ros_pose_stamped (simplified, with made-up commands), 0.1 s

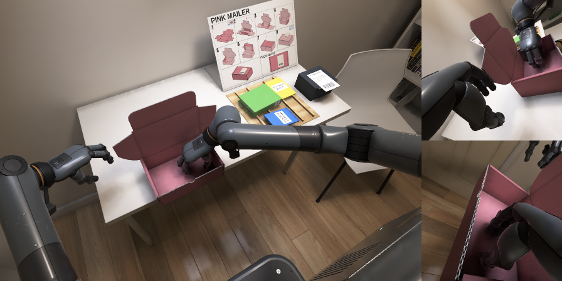R 537 80 799, 0 -1 -100, 26 97 0, 43, tips 17 17 124, 26 76 125, 6 77 125, -13 40 67. L 604 346 917, 15 -31 -94, -46 82 -34, 45, tips 17 -16 123, 26 -78 124, 6 -78 125, -13 -40 66. Base. Camera 167 225 1501, 52 -28 -81, -48 -88 0
right_pose: {position: {x: 0.5373, y: 0.0799, z: 0.7991}, orientation: {x: 0.130, y: 0.992, z: -0.003, w: 0.003}}
right_gripper: {position: 0.0429}
right_thumb: {thumb_x: 0.0171, thumb_y: 0.0175, thumb_z: 0.1239}
right_index: {index_x: 0.0262, index_y: 0.0764, index_z: 0.1247}
right_middle: {middle_x: 0.0056, middle_y: 0.0774, middle_z: 0.1246}
right_ring: {ring_x: -0.0131, ring_y: 0.0404, ring_z: 0.0665}
left_pose: {position: {x: 0.6044, y: 0.3457, z: 0.9169}, orientation: {x: -0.247, y: 0.953, z: -0.173, w: 0.031}}
left_gripper: {position: 0.0454}
left_thumb: {thumb_x: 0.0167, thumb_y: -0.0159, thumb_z: 0.1235}
left_index: {index_x: 0.0264, index_y: -0.0779, index_z: 0.1244}
left_middle: {middle_x: 0.0056, middle_y: -0.0777, middle_z: 0.1246}
left_ring: {ring_x: -0.0131, ring_y: -0.0401, ring_z: 0.0665}
base: {forward: 0.0000, left: 0.0000, turn_left: 0.000}

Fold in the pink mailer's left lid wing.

right_pose: {position: {x: 0.5376, y: 0.0769, z: 0.7847}, orientation: {x: 0.130, y: 0.992, z: -0.005, w: 0.000}}
right_gripper: {position: 0.0462}
right_thumb: {thumb_x: 0.0170, thumb_y: 0.0173, thumb_z: 0.1239}
right_index: {index_x: 0.0262, index_y: 0.0804, index_z: 0.1257}
right_middle: {middle_x: 0.0056, middle_y: 0.0799, middle_z: 0.1255}
right_ring: {ring_x: -0.0132, ring_y: 0.0404, ring_z: 0.0664}
left_pose: {position: {x: 0.6263, y: 0.3245, z: 0.9111}, orientation: {x: -0.277, y: 0.937, z: -0.207, w: 0.052}}
left_gripper: {position: 0.0457}
left_thumb: {thumb_x: 0.0167, thumb_y: -0.0150, thumb_z: 0.1227}
left_index: {index_x: 0.0269, index_y: -0.0780, index_z: 0.1243}
left_middle: {middle_x: 0.0056, middle_y: -0.0776, middle_z: 0.1246}
left_ring: {ring_x: -0.0131, ring_y: -0.0401, ring_z: 0.0666}
base: {forward: 0.0000, left: 0.0000, turn_left: -0.001}
